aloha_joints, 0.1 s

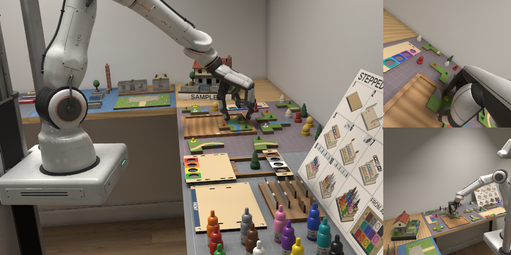R joints -42 15 113 -53 32 61, 546 362 40, 0 0 -100, 99 16 0, 33, tips 21 28 176, 22 105 178, 9 61 106, -14 57 94, -30 55 85. Torso joints 398. Base. Camera 548 -1100 464, -11 95 -30, 99 10 -5
[-0.729, 0.261, 1.964, -0.927, 0.553, 1.060, 0.25, 0.021, 0.028, 0.176, 0.022, 0.105, 0.178, 0.009, 0.061, 0.106, -0.014, 0.057, 0.094, -0.030, 0.055, 0.085, 0.398, 0.000, 0.000, 0.000]

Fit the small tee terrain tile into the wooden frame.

[-0.727, 0.241, 1.957, -0.897, 0.575, 1.013, 0.23, 0.021, 0.031, 0.176, 0.022, 0.101, 0.178, 0.009, 0.062, 0.105, -0.014, 0.057, 0.093, -0.030, 0.055, 0.084, 0.398, 0.000, 0.000, 0.000]
